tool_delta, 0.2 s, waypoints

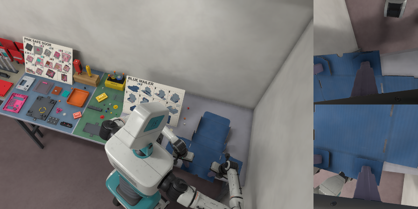R 376 1675 533, -28 95 12, 87 31 -38, 0. L 232 1675 595, 28 95 -12, -87 30 38, 0. Base. Camera 1696, 2 84 54, 100 -2 0

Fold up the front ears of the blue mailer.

R500499503500500500501 L500500502501500500501 B500500500
